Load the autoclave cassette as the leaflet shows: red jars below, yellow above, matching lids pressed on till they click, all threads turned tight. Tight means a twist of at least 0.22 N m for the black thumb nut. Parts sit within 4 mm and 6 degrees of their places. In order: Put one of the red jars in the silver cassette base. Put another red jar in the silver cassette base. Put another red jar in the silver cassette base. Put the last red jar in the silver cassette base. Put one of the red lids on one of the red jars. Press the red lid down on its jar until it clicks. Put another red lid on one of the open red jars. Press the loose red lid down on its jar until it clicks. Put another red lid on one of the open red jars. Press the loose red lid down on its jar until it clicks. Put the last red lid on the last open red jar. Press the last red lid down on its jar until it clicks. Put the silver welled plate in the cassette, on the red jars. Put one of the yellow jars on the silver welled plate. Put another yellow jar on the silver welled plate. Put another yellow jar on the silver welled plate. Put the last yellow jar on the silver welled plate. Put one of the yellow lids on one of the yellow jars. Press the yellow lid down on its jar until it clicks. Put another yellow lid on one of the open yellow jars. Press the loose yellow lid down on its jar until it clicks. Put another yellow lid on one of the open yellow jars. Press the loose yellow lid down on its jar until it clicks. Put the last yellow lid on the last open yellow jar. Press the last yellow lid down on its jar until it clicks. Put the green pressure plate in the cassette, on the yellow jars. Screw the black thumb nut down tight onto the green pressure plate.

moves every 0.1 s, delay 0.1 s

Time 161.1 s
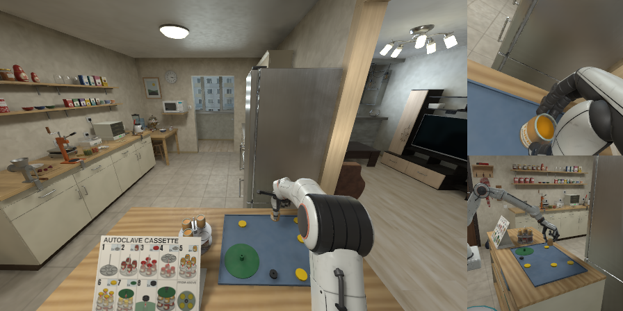C522 R561665433501600501533499594045t521533676i534600678m509600678r486560580l469559572e546560306

R447498487499504501500
R447498487499503500500
R447498488500503500500
R447499488500504501500
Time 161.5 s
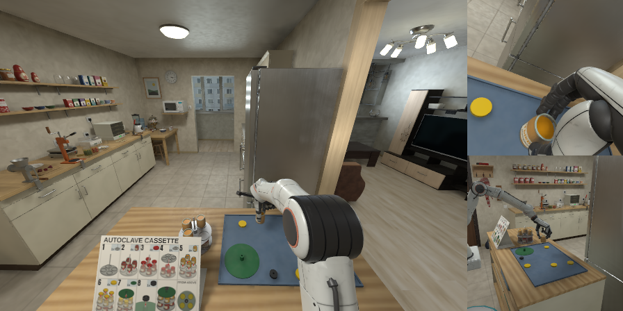C522 R537664428501600501538499592045t521533676i534600678m509600678r486560580l469559572e537557302

R447499487499504501500
R447498487499503501500
R448498488499503501500
R448499488500503501500
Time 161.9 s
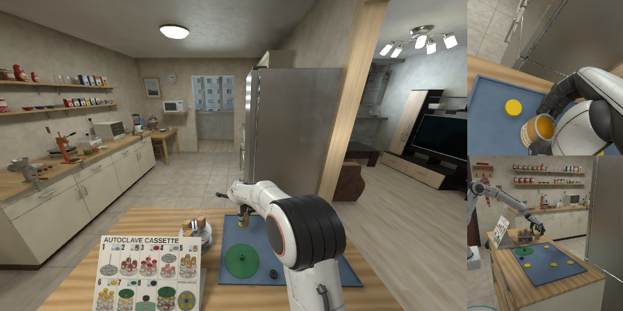C522 R514664423500600501544499590045t521533676i534600678m509600678r486560580l469559572e529556300

R447499487500503500500t504524495r499501499
R447499487499504500500
R448499488499504501500
R448499488500503501500
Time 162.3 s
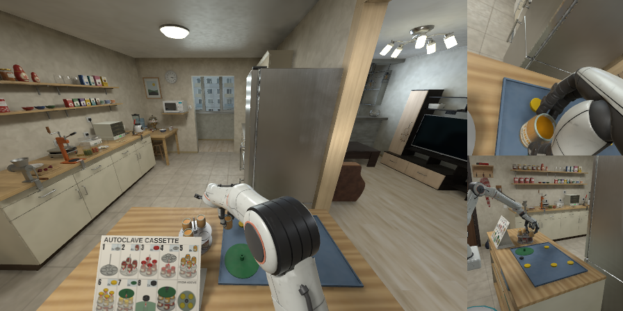C522 R490664418500600501549499587045t522533677i534600678m509600678r485561579l469559572e520558300

R448498487500503500500
R450498488499503500500
R453500489499503501500
R466504492
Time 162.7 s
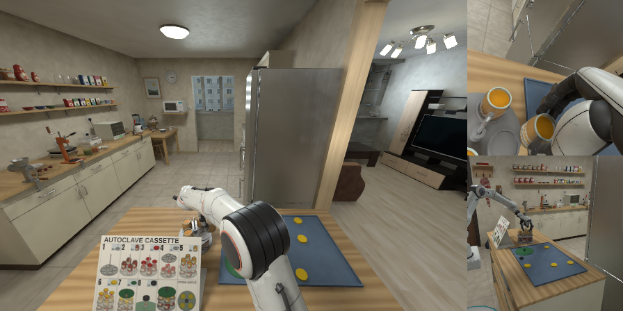C522 R468664413500600501554499584045t522533677i534600678m509600678r485561579l469559572e510563302

R481506494500501501500
R494504497
R499500499
Rt502524494m499489497
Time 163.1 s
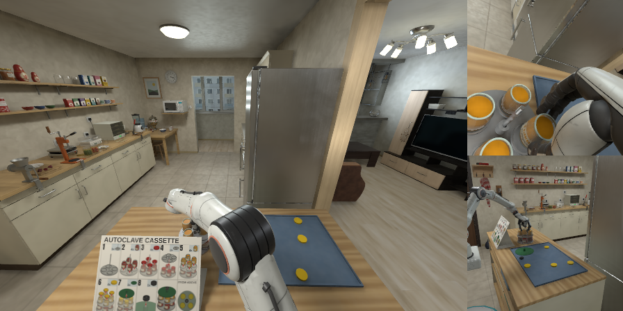C522 R460667411500600501555500583045t522533677i534600678m509600678r485561579l469559572e504566304

hold
hold
hold
R502498499
R503498499
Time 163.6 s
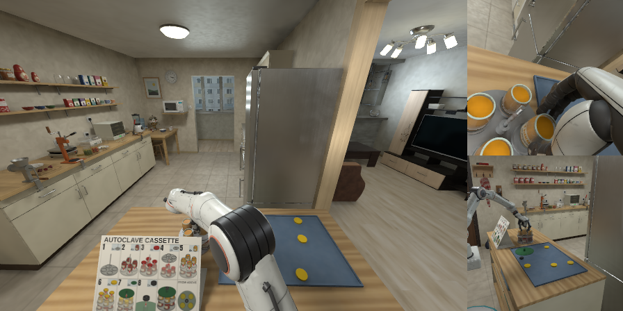C522 R460667411499600500555500583045t522533677i534600678m508600678r485561579l469559572e505566304

hold
hold
hold
R501501499
R501505499t501524494
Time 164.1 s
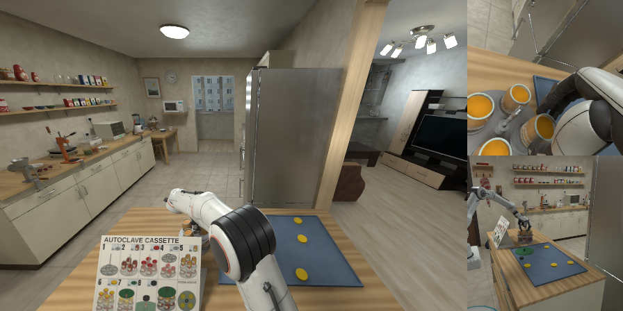C522 R460667411499600500555500583045t522533677i534600678m508600678r485561579l469559572e505566304

R501510498
R501512498
R501510498
R501508499t502518496i499491497m500491497
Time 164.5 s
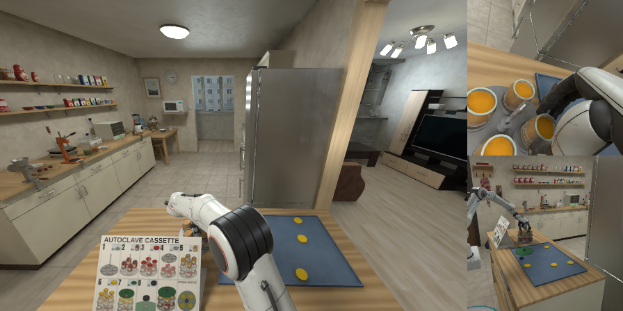C522 R460672411500600500555500583045t520533676i534600678m508600678r485561579l469559572e504567304

R501504499t501506499i500497499m500497499
R501501499t500499500i500501500m500501500
Rt500499500i500501500m500501500
Rt500499500i500502500m500502500
Rt500498500i500502500m500502500
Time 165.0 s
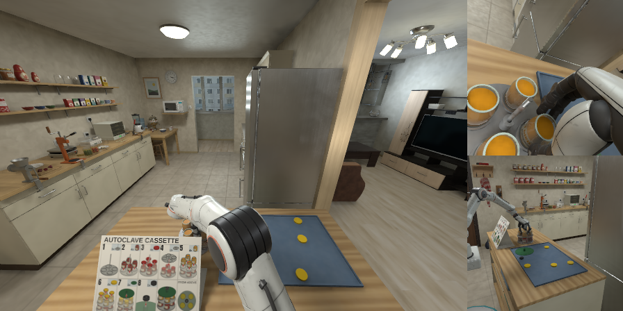C522 R460674411499600500555500584049t521531677i534602678m508602678r485561579l469559572e503568305

Rt500494500i500505500m500506500r500499502l500499502
Rt500495500m500504500r501496504
Rm500502500r500498508l501497507
R501494499t501500500r500499506l501499504
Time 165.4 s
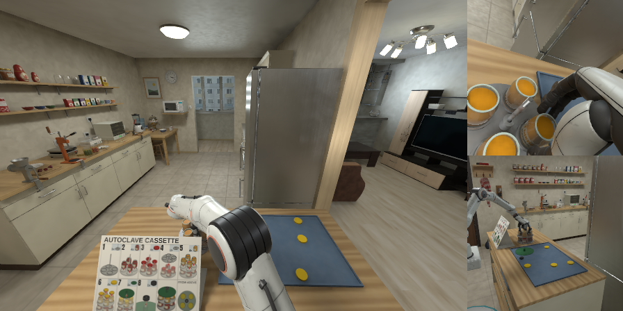C522 R460674411499600500555500583059t520527677i534606678m508607678r486559582l469558574e503568305

R501486499t501500500r500500504l502497505
R503472500r500500503l501498504
R506461502500499500500r500500503
R515463509500497500500r500500503l500500502
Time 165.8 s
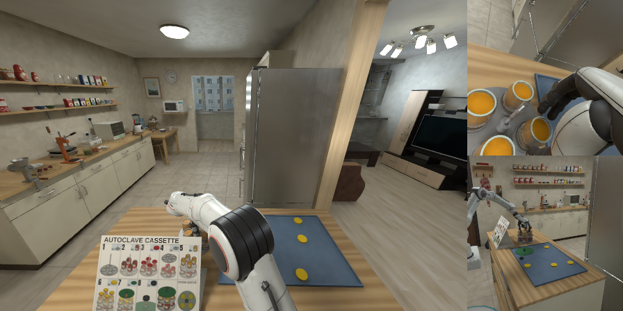C522 R460668411499600501555500584060t521526677i534607678m508607678r486557589l470555581e505566304

R527475518500494500500r500500503l500500502
R538491524500492500500r500500503l500501502
R542504526500492500500
R542513527500492500500
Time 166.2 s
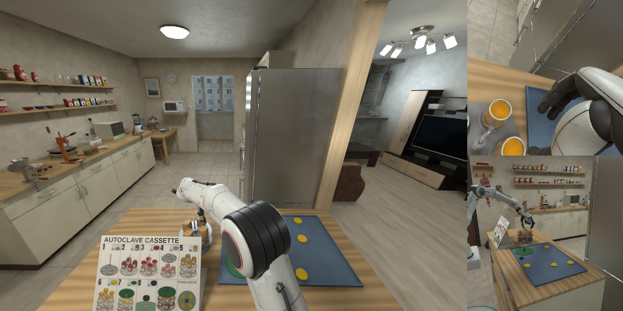C522 R470657419500600500548500588060t521526677i534607678m508607678r486557593l469555584e511563303

R540517526501492500500
R540521526501492500500i500499500
R539522525501492501500
R540522525501492501500
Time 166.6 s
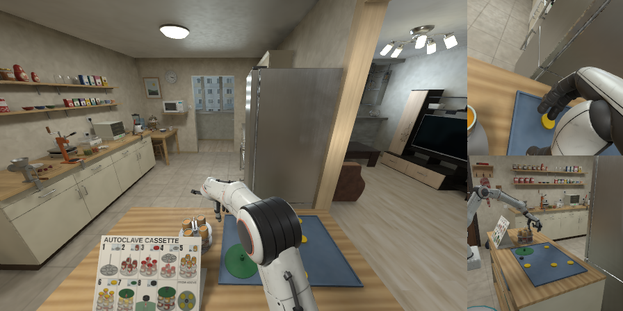C522 R488665430500600500537500593059t521526677i534607678m508607678r486557593l469555584e518564309

R540522525501493500500
R539522526502493500500
R538523525502492500500
R535526522501493500500
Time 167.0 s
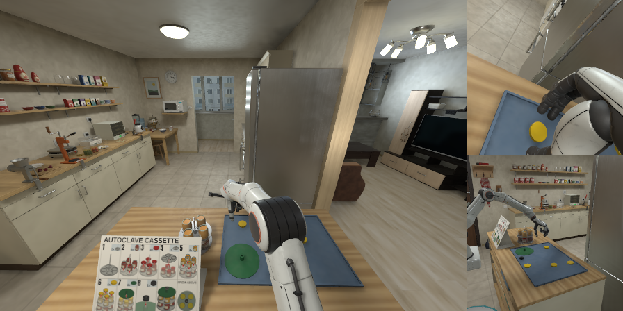C522 R504675442500600500525500597059t521526677i534606678m508607678r486557594l469555584e524569317

R529530518501495501500
R518529511501497501500
R507523504
R500512500
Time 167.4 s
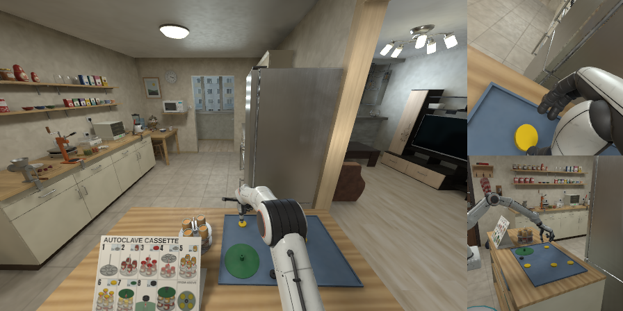C522 R516687450499600499517501599059t521526677i534606678m508607678r486557594l469555584e530577325

hold
hold
hold
R501500499
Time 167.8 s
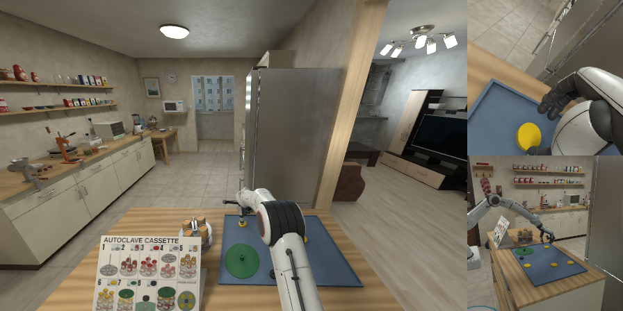C522 R516690450499600500517500599059t521526677i534606678m508607678r486557594l469555584e530578326

hold
R501501499
R500505499
R500511499501500499500
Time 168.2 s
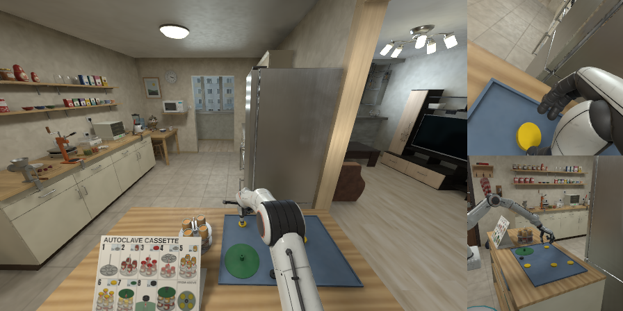C522 R517691450499600500517500599059t521526677i534606678m508607678r486557594l469555584e530578326

R500516499
R500518498
R500516499
R500512499t500504500i500496500m500496500
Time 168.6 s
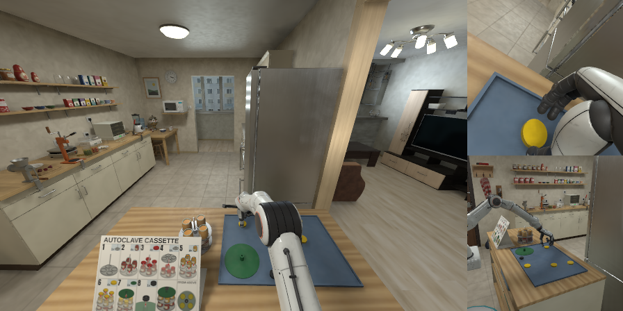C522 R516697450500600501517499599059t521526677i534606678m508607678r486557594l469555584e529581328

R501507499t500505500i500495500m500495500
R501502499t500505500i500495500m501495500
Rt500505500i500495500m501495500
Rt500505500i500495500m500495500
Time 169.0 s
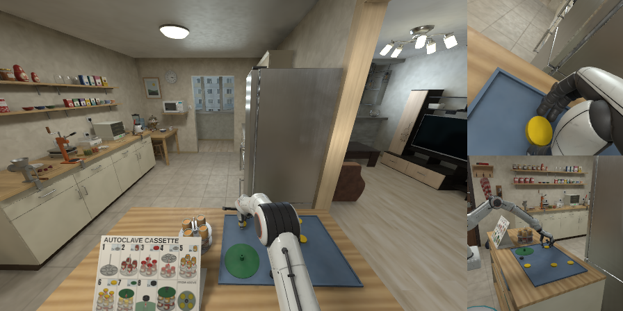C522 R516700450500600501517499599052t521528677i534601678m509602678r486557594l469555584e529583329

Rt500506500i500495500m500495500
Rt500501500i500495500m500499500
R501500499t501505499i499499499m500499499
R500493499t501508499i499499499m500498499r500500496l501501497
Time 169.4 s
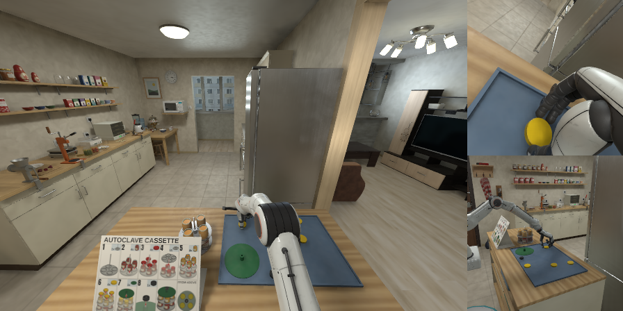C522 R516700450500600501517499599047t521528677i534596678m509598678r486557594l469555584e529583329

R496482497l501501496
R487466495i500497500m500497499r500500496
R478458491r500500496l500501497
R469458488500499500500r500500496l500501497
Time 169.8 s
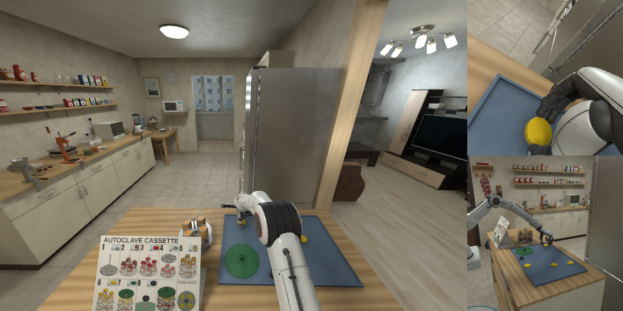C522 R513693449500600501517499599046t521530677i534598678m509598678r486557589l470556581e528579326

R464463486r500501496l500501497
R461467486r500501497l500501497
R459469485499499500500
R456470484r499502498
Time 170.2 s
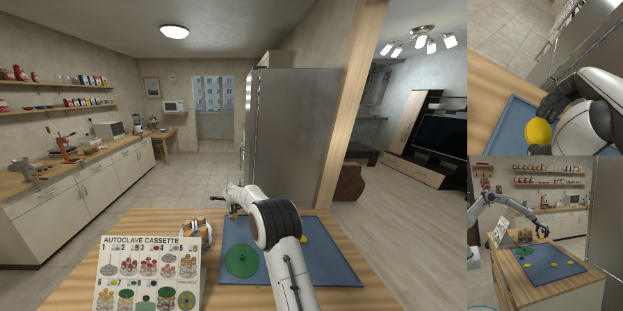C522 R498677444500600502516498599046t521530677i534597678m509598678r486558585l469558576e523571318

R456472484
R456473484
R456474484499499500500
R456474484
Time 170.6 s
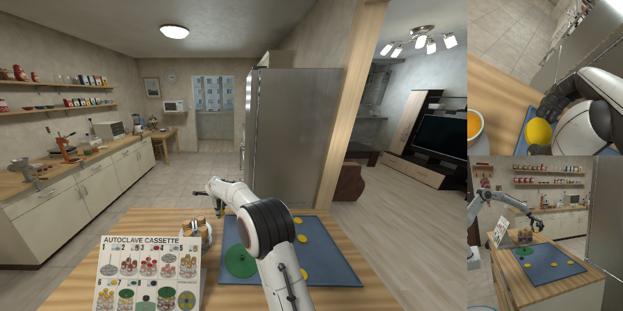C522 R479665438500600501515499599046t521530677i534597678m509598678r486560583l469558575e517568313

R456474484500498501500
R456474484
R456477484
R453482483499499500500
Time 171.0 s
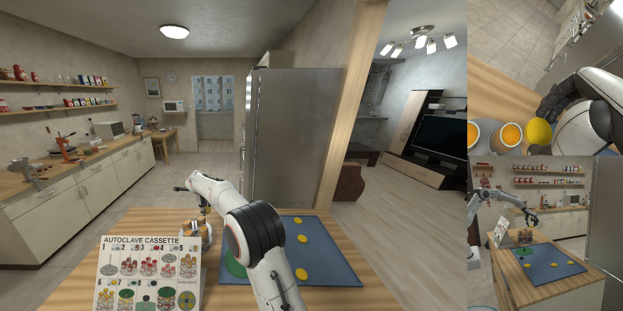C522 R459654431500600502514498599046t521530677i534597678m509598678r485560583l469558575e510568309

R454489483
R459503485500499500500
R469515489
R483520493
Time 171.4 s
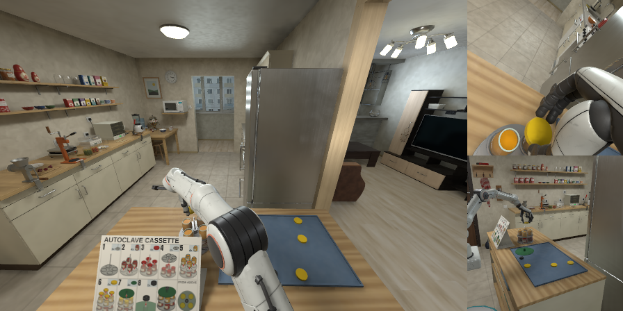C522 R439650425500600501513499599046t521530677i534597678m509598678r485560583l469558575e502572308

R495516497
R501508499
hold
hold
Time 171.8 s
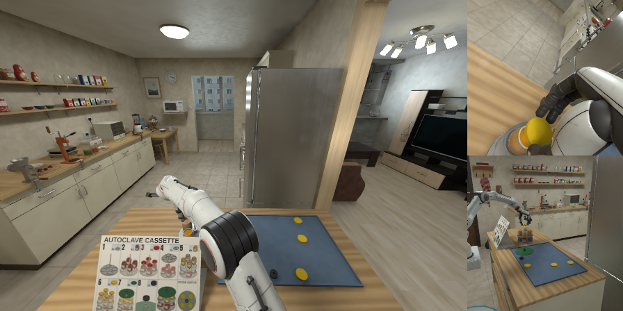C522 R434657423500600501512499599046t521530677i534597678m509598678r485560583l469558575e499574309

R501503499
R501507500
R501512500
R501514500
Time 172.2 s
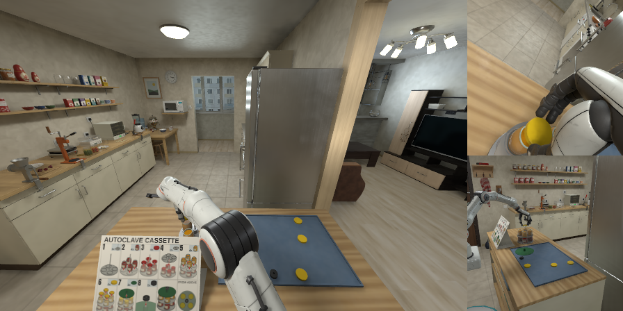C522 R434659423500600501512499599046t521530677i534597678m509598678r485560583l469558575e498575310

R502515499
R502512499
R501509499
R501507499t500505499m500498500
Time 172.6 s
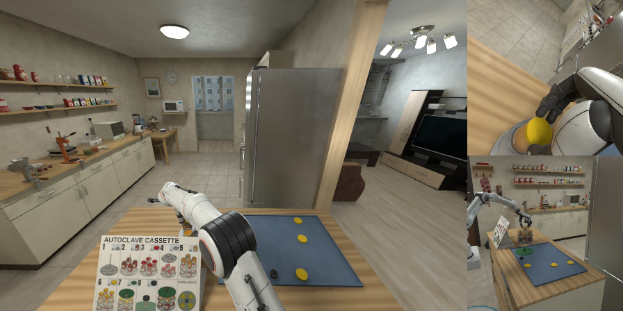C522 R434665424500600501512499599046t521530677i534597678m509598678r485560583l469558575e498576311

R501504499t500502500i500499500m500499500
R501501499t500499500i500501500m500501500
Rt500499500i500501500
Rt500498500i500502500m500502500
Rt500498500i500503500m500503500
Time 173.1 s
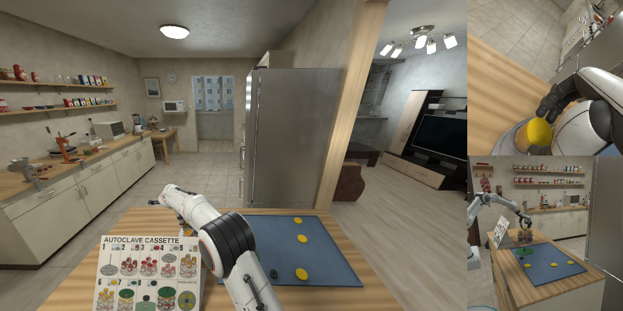C522 R434668424500600501512499599049t521529677i534598678m509600678r485560583l469558575e497577311

Rt500496500i500506500m500505500r500499502l500499501
Rt500499500i500506500r500498506l501498504
R501497499r500498507l501498504
R501492499499500501500t501502500i500501500r500499507l501498504
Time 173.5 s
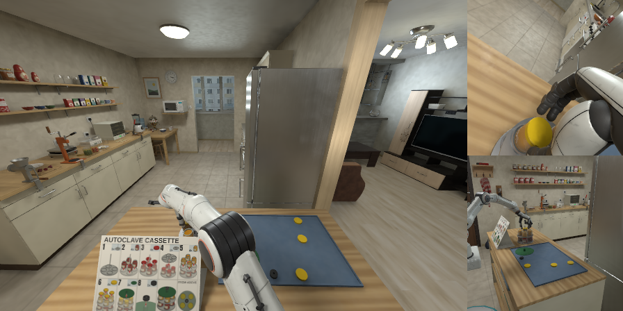C522 R434668424500600501512499599057t521526677i534605678m509605678r486558587l469556578e497577311

R501487499r500500503l501499504
R502489499r500500503
Rt500504500i500496500m500497500r500500502l500500503
R501499500t500509500i500490500m500491500
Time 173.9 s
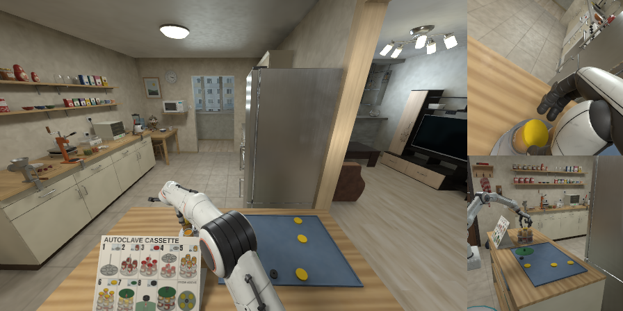C522 R434664424499600500512500599056t521528677i534605678m509605678r486557593l470555583e498576311

Rt500513500i500486500m500488500
R501499500t500512500i499486500m500487500
Rt500512500m500488500
Rt500504500i500493500m500494500
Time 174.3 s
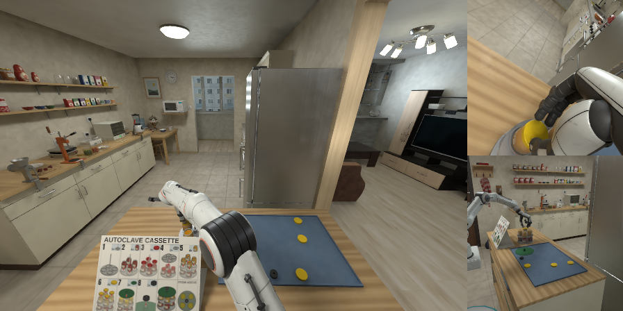C522 R434664424499600500512500599026t522542677i534589679m509590678r486557594l469555584e498576311

R501500499t500505499i500496499m500496499
R501503499i500496499m500498499
R501506499t500506499i500497499m499496499r500500496l501501497
R501509498t500499500i500501500m499500500r500499500l501500500
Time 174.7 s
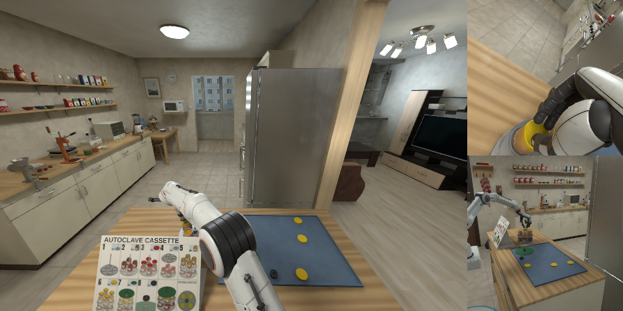C522 R434665424499600500512500599014t521548676i533583678m509584677r486557593l469555584e498577311

R501512498t500503499i500499500m500499500r500500499l501500500
R502514499t501505499i500498500m500499500r500501497l500501497
R502516498r500500496l501501496
Rr500500496l501501496
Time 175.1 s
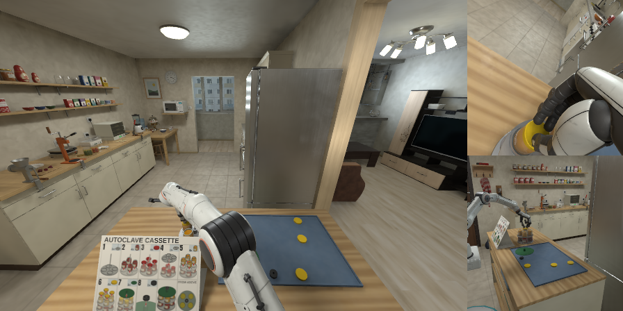C522 R434666425498600501512499599012t521548676i533582678m509582677r486558590l470556581e497577312

Rm500499500r500501496l501501497
Rr500501496l500501497
hold
Rr499501497l500501498
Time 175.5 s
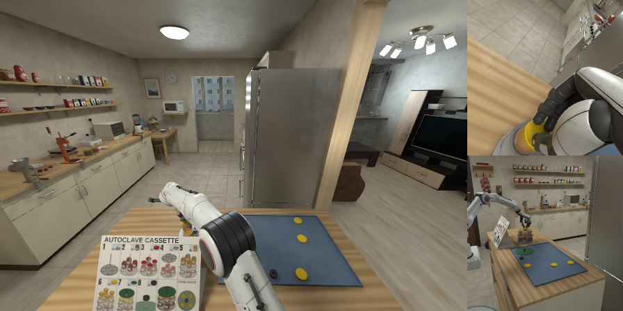C522 R434666425498600501512500599011t521549676i534581678m509581677r486558585l470557577e497577312

R502514499t501504499i499500500m500501500r499501499
R502507499t501502499i500501500m500502500r500501501l501499501
R504496498t501499500i500504500m500505501r500498504l500499502
R510477498t501497501i500505501m500506501r500499509l501497505
R517458499t500496501i500505501l501497505
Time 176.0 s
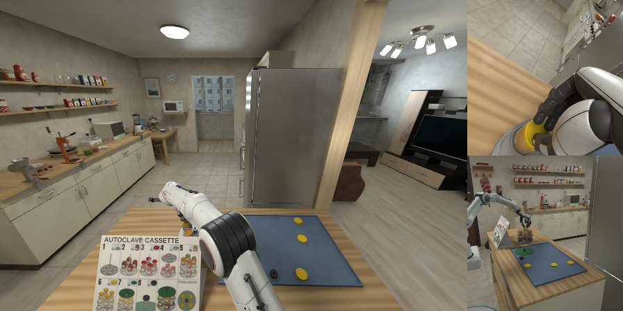C522 R434665424499600500512500599012t521549676i533583678m509583677r486558586l469557577e498577311

R531456499500499501500t500491500i500508500m500508500l501498504
R544470497t500487500i500512500m500512500r500500502l500500503
R553486498500499500500t500484500i500516500m500515500
R555497498t500487500i500513500m500513500l500501502
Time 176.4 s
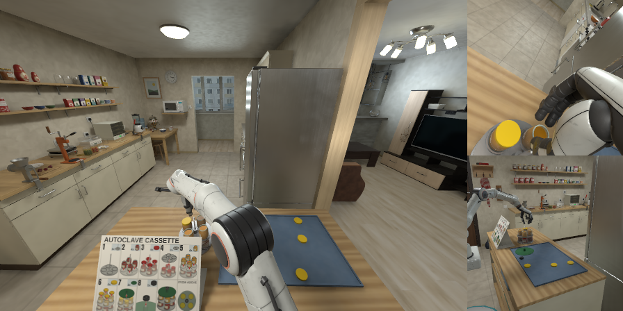C522 R447650424498600500511500599033t521539676i533593678m509594678r486557593l470555583e507567306

R556507498
R555511499
R554513498499499499500l501500500
R555513498
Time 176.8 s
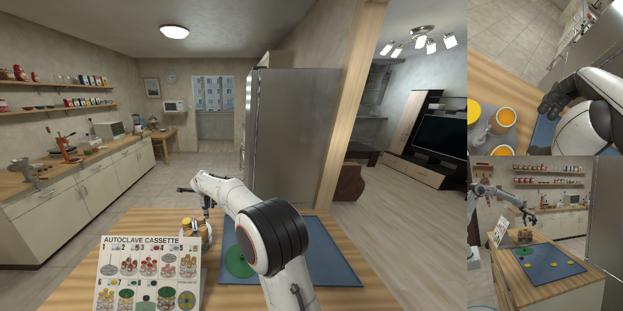C522 R470652423498600500511500599058t521527676i533606678m509607678r486557594l469555585e518559301

R555513498
R555513498500500500500
R554513498
R554513499500499500500
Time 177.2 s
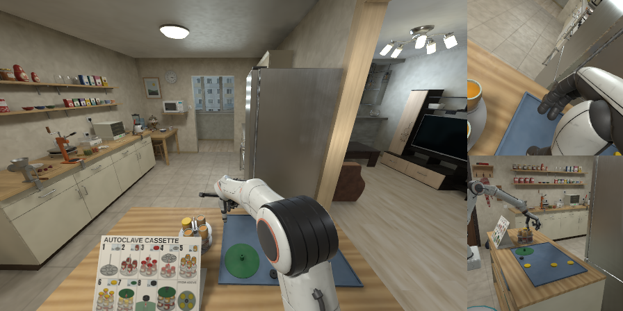C522 R494658423499600500509500600059t521526676i533606678m509607678r486557594l470555584e526556298

R554514499
R554513498
R555513498
R554513498501500499500
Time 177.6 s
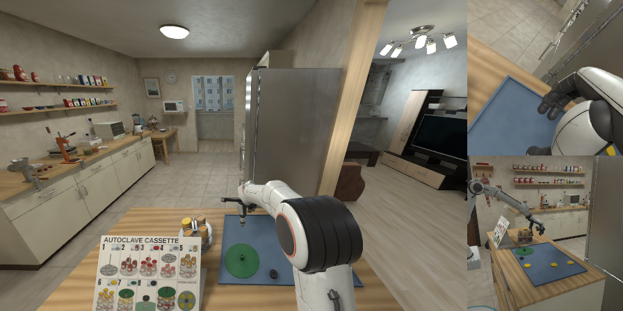C522 R517665422498600500508500600059t521526676i533606678m509607678r486557594l470555584e534555298

R554514498
R554514498500499500500
R555513499
R555513499
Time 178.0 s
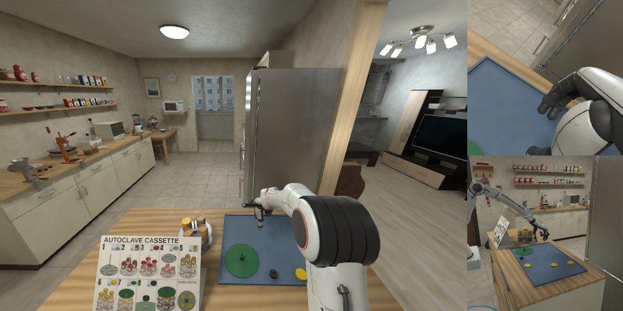C522 R540671422498600500507500600059t521526676i533606678m509607678r486557594l470555584e541555299

R554514498
R554513498500499499500
R554514498
R553514498
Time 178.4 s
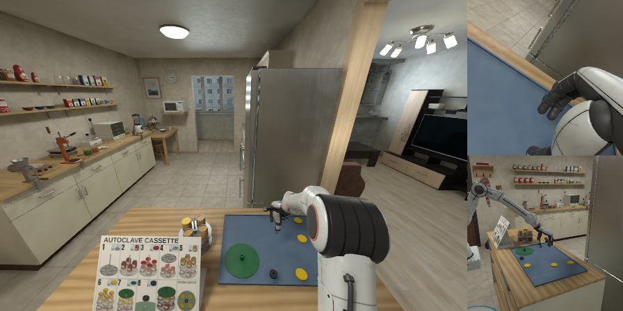C522 R564677422498600500506500600059t521526676i533606678m509607678r486557594l470555584e550558303

R553514498501499499500
R553513498
R552513498
R548513499
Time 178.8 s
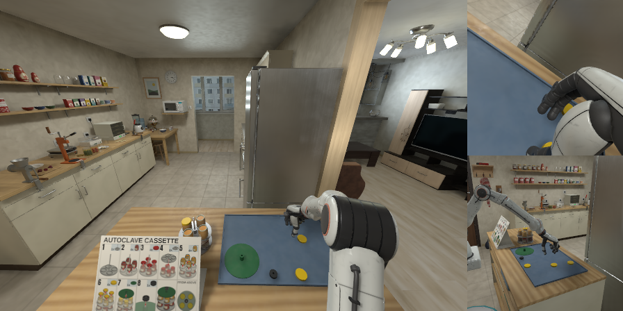C522 R587684421499600500504500600059t521526676i533606678m509607678r486557594l470555584e560564308

R535514499
R519512499
R507507499
hold
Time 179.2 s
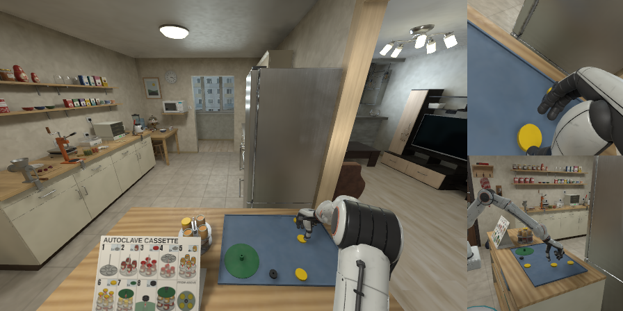C522 R603690421498600500504500600059t521526676i533606678m509607678r486557594l470555584e568569311

hold
hold
R499499499500499500500
R499500499
